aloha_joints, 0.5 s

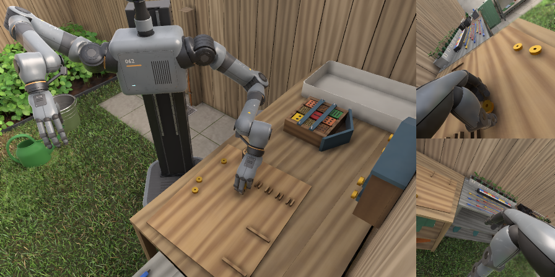R joints 51 126 -33 143 109 -46 28, 451 -260 324, 0 1 -100, 94 34 1, 96, tips 17 -13 122, 29 106 123, 6 107 125, -18 107 121. L joints -10 51 -1 119 58 -62 -12, 484 345 27, -1 0 -100, -86 50 0, 39, tips 17 -19 124, 26 -75 125, 6 -74 125, -13 -40 66. Torso joints 630. Base. Camera 1196 232 946, -73 -1 -68, 3 100 -5
[-0.174, 0.888, -0.009, 2.071, 1.019, -1.087, -0.209, 0.40, 0.017, -0.019, 0.124, 0.026, -0.075, 0.125, 0.006, -0.074, 0.125, -0.013, -0.040, 0.066, 0.893, 2.194, -0.582, 2.496, 1.899, -0.811, 0.491, 1.00, 0.017, -0.013, 0.122, 0.029, 0.106, 0.123, 0.006, 0.107, 0.125, -0.018, 0.107, 0.121, 0.630, 0.000, 0.000, 0.000]

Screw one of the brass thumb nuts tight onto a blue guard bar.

[-0.173, 0.886, -0.013, 2.067, 1.017, -1.084, -0.211, 0.28, 0.017, -0.024, 0.124, 0.025, -0.068, 0.125, 0.006, -0.069, 0.125, -0.013, -0.040, 0.067, 0.893, 2.194, -0.582, 2.496, 1.899, -0.811, 0.491, 1.00, 0.017, -0.013, 0.122, 0.029, 0.106, 0.124, 0.006, 0.107, 0.125, -0.018, 0.107, 0.121, 0.630, 0.000, 0.000, 0.000]
